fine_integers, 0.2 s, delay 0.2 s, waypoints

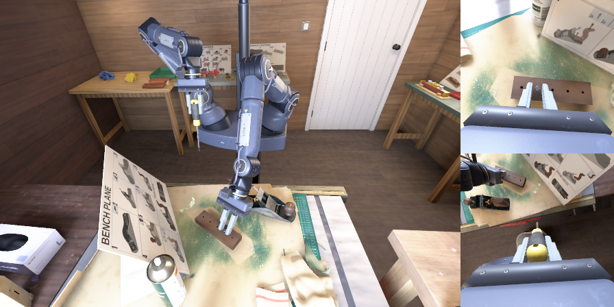R 328 -129 317, 25 4 -97, 4 -100 -3, 32. L 639 57 46, 52 -24 -82, -42 -91 0, 19. Base. Camera 1038 204 670, -77 -22 -59, -24 97 -5
32834,-12856,31691,-30807,-484,-3969,3179,63949,5743,4607,28140,-6204,8859,1937,0,0,0

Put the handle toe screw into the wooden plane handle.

32818,-12866,31723,-30817,-355,-4004,46,63942,5707,4591,28133,-6169,8725,1136,17,24,6
